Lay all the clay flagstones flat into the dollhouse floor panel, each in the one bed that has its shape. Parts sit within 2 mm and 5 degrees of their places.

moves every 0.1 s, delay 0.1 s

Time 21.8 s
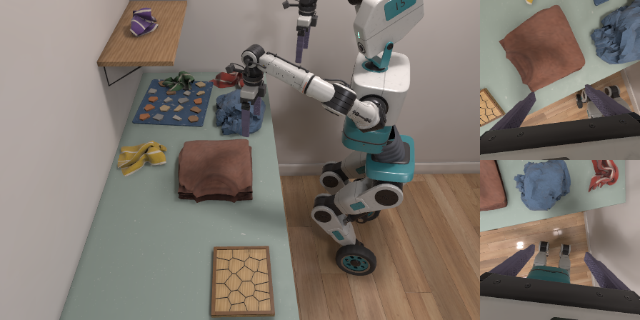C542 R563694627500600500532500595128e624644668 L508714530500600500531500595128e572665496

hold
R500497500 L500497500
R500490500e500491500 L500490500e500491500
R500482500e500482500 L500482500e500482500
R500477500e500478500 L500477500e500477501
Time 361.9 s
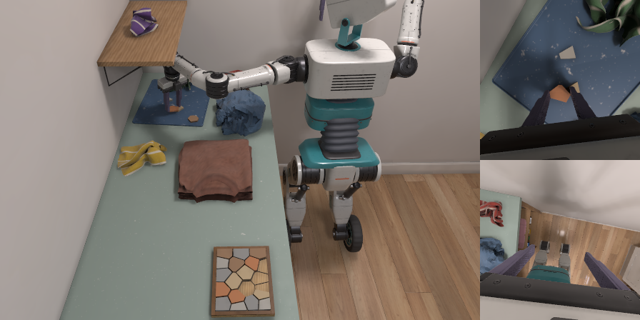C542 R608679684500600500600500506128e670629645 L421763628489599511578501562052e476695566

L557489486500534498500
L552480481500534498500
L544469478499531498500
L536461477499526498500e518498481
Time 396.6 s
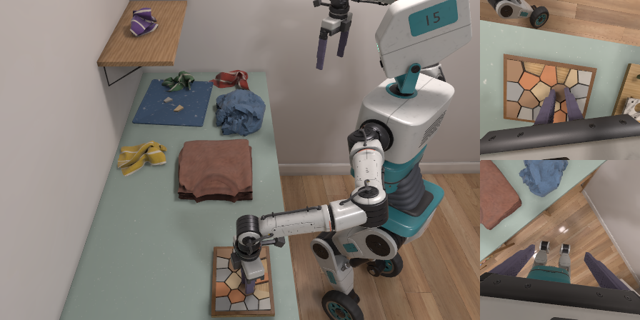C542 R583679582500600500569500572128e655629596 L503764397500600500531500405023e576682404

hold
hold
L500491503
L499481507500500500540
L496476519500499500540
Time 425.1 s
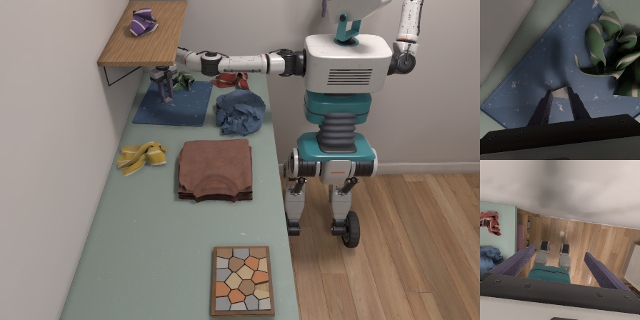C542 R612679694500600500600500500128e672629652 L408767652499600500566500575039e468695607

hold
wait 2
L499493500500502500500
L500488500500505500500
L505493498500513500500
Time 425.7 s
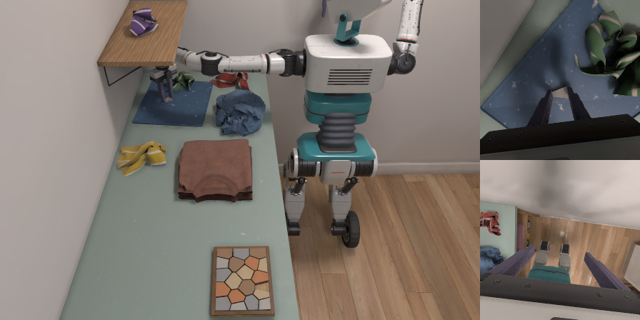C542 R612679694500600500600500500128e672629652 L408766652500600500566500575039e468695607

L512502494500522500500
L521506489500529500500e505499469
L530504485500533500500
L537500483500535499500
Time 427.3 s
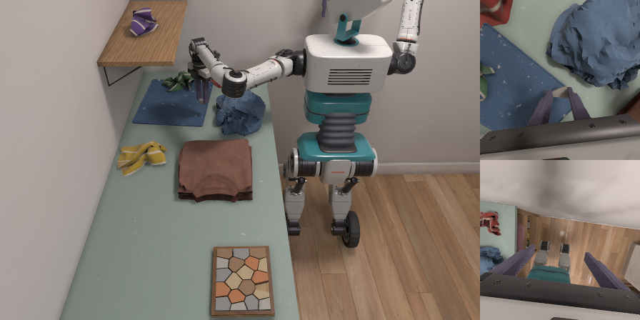C542 R612679694500600500600500500128e672629652 L455749623499600501568501426039e492689558

hold
hold
L499500500
B499500501
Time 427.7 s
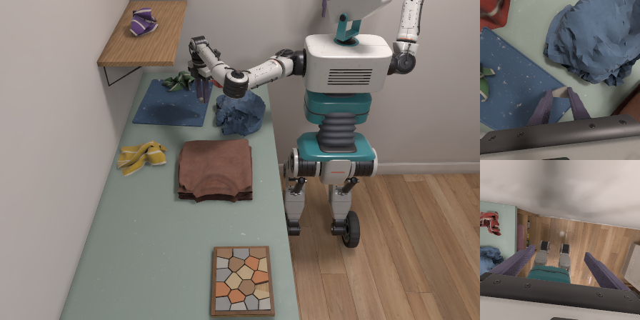C542 R612679694500600500600500500128e672629652 L455747622499600501566501425039e493689557

B496500506
B491500515
B485500525
L500500498 B478499536
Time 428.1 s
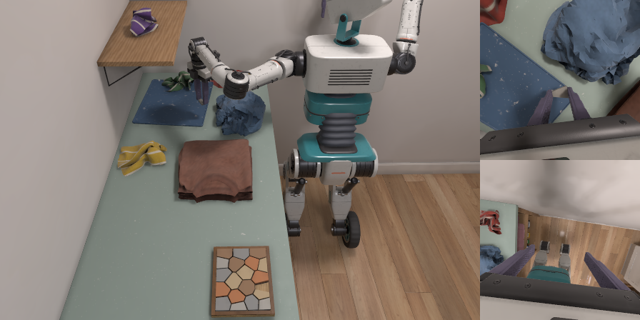C542 R611679693500600500600500502128e671629652 L455747617499600501568501426039e494689553

R499500499 B472499546
B467498555
L500500499 B463498562
B459497568
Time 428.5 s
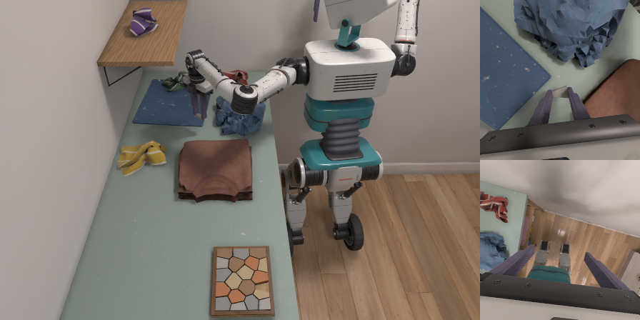C542 R599679681500600500599500516128e665629648 L455747585499600501577501436039e503689527

L500500499 B457497572
R500499499 B455497576
B453497578
B453497579
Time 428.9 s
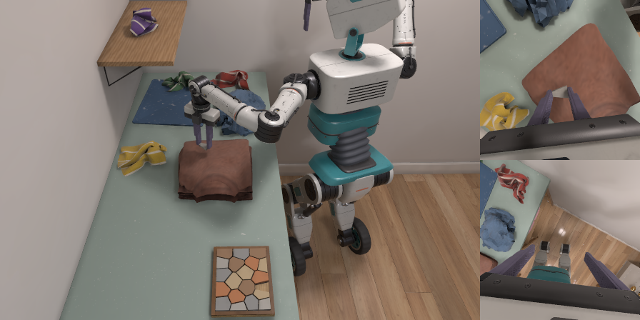C542 R584679659500600500593500537128e655629641 L464747533499600501589501454039e524689487

B453496578
B455496575
B457497571
B461498566
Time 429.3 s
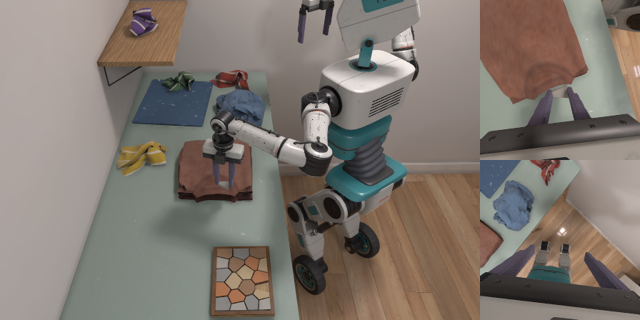C542 R574679631500600500582500558128e647629632 L487747481499600501597501477039e556689451

L500500500499500499500 B465498560
B470498552
L500499501 B475499542
L499499501 B480500533
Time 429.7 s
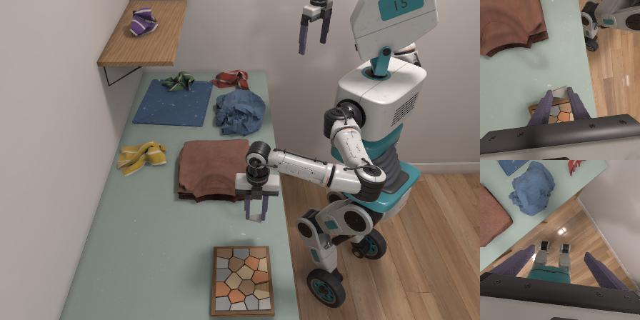C542 R570679609500600500570500572128e642629623 L513747446500600500600500495039e585688429

R500501501 L499500501 B486500523
L499500501 B493500512
R500500502 L499500502
hold
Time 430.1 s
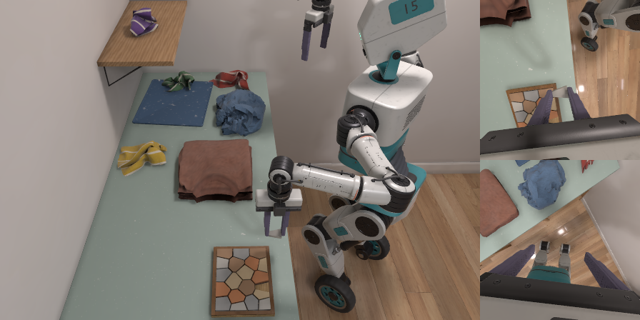C542 R571679600500600500564500577128e641629619 L525747433499600500600501503039e598688421

hold
hold
hold
hold
L497502491
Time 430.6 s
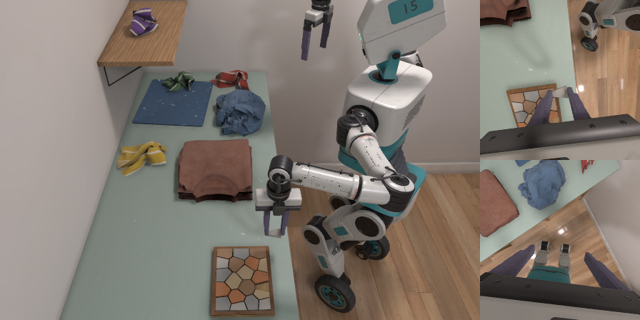C542 R570679600500600500564500577128e641629619 L524747434500600500600500502039e598688421

L494505481
L490509470
L486512462
L485515455
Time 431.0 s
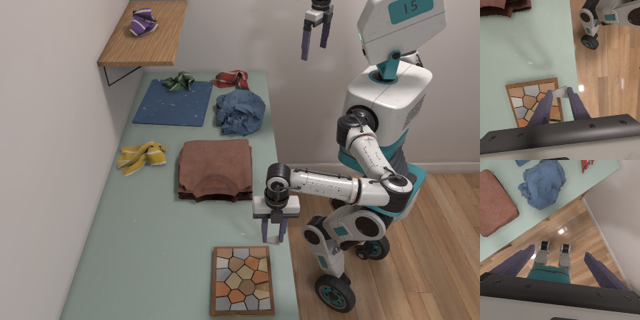C542 R570679600500600500564500577128e641629619 L522749426500600500600500502039e596689421

L485516451
L488514454
L491512461499501501500
L494512473
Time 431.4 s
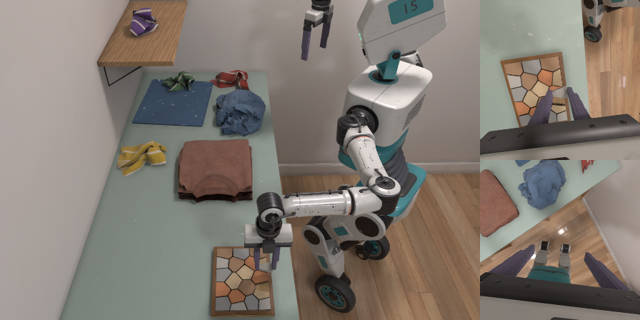C542 R570679600500600500564500577128e641629619 L516756406500600501600500502039e589690420

L496512483499500500500
L498510492
L499507498
L500504500
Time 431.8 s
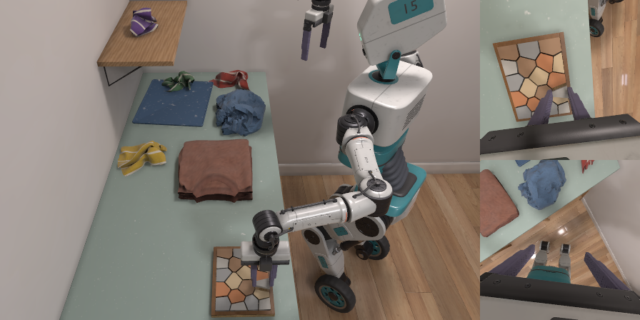C542 R570679600500600500564500577128e641629619 L514761398500600500600500502039e585692420

hold
hold
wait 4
L500502501
L499504501
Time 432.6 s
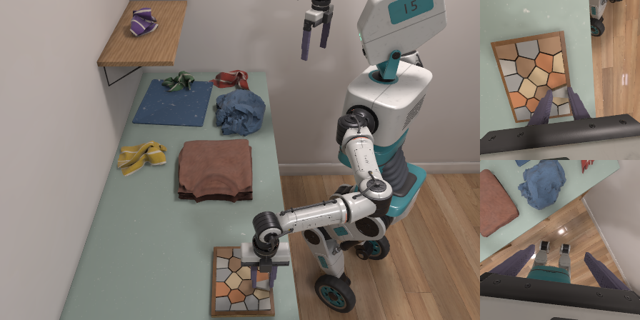C542 R570679600500600500564500577128e641629619 L514762398500600500600500502039e585692420

L499505501
L500505501
L500503500
L500502499
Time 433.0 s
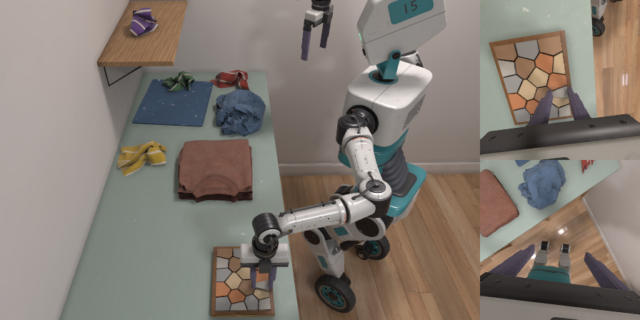C542 R570679600500600500564500577128e641629619 L513764398500600500600500502039e585693420

L500501500
hold
hold
hold
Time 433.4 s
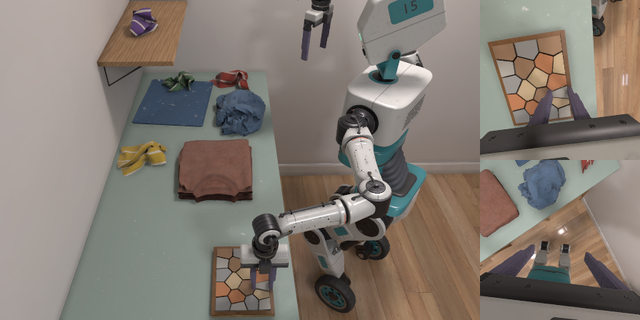C542 R570679600500600500564500577128e641629619 L513764398500600500600500502039e585693420

hold
L500500500500500500510
L500500500500500500505
hold
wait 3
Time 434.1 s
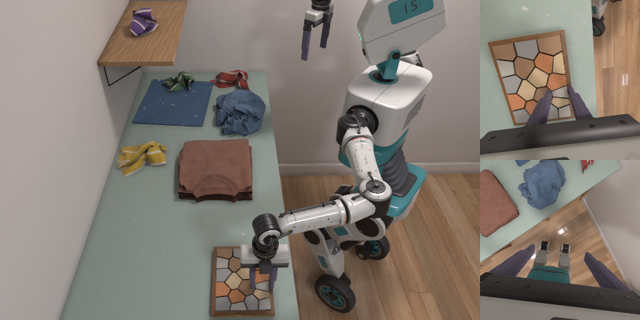C542 R570679600500600500564500577128e641629619 L513764398500600500600500502044e585693420

L500499500
L500497500
L500497500500500500470
hold
hold
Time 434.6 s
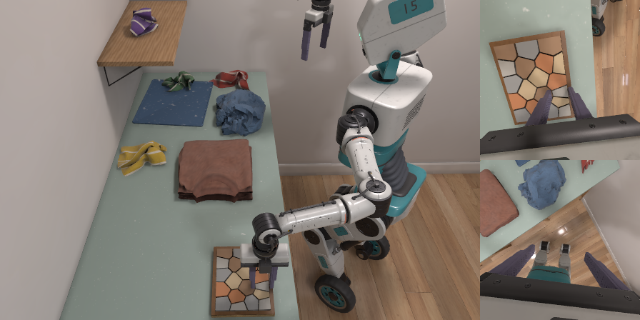C542 R570679600500600500564500577128e641629619 L513763398500600500600500502044e585693420

hold
hold
hold
L500501500
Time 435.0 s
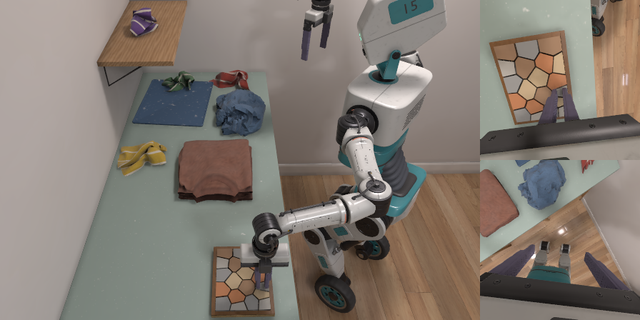C542 R570679600500600500564500577128e641629619 L513763398500600500600500502014e585693420

L500502500
L500503500
L500503500
L500502500
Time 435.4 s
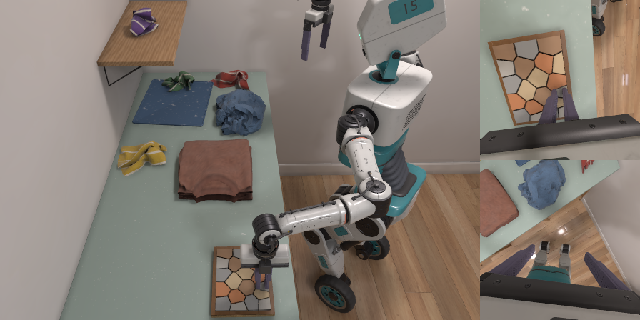C542 R570679600500600500564500577128e641629619 L514764398500600500600500502014e585693420

hold
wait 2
L499493500e500502500
L498483501500501500540
L493474502500500500540
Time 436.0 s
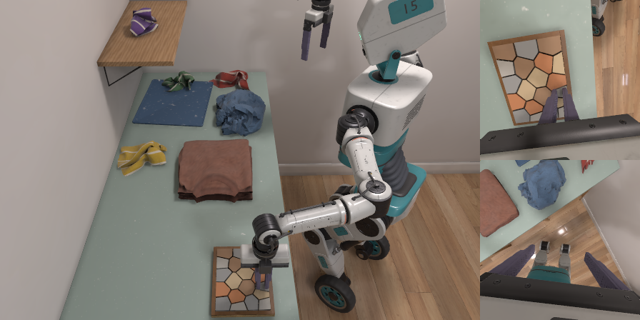C542 R570679600500600500564500577128e641629619 L513763398500600500600500502014e585693420

L487469504500500500540
L481466506500500500540
L478466507500500500540
L479471506500500500540
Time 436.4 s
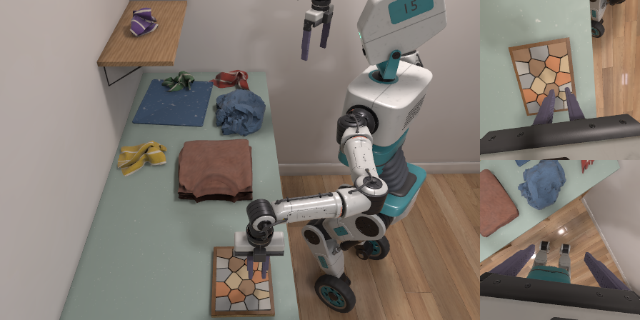C542 R570679600500600500564500577128e641629619 L508750400499600500600501501037e580689421

L483477505500500500540
L487484504500500500540
L491489502500500500540
L495494501500500500540
